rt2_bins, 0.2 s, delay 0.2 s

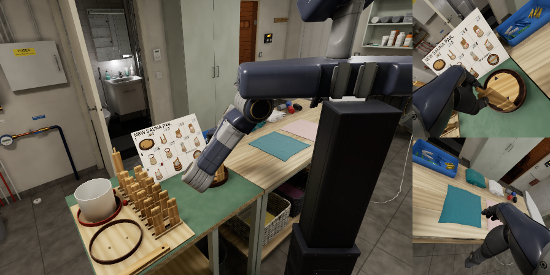R 499 -201 1233, 0 0 -100, 95 30 0, 96, tips 15 -12 123, 21 106 124, 4 106 125, -13 107 122, -28 104 102. L 350 322 1106, 3 -1 -100, -76 -65 -2, 1, tips 15 -35 124, 16 -57 125, 7 -45 63, -10 -43 56, -22 -42 51. Base. Camera -623 328 1645, 89 5 -45, 3 -100 -4

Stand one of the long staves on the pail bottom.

0 128 128 128 128 128 128 0 128 128 128 128 128 128 128 128 128 128 128 128 128 128 128 128 128 128 128 128 128 255 128 128 128 128 128 128 128 128 128 128 128 128 128 128 128 128 128 128
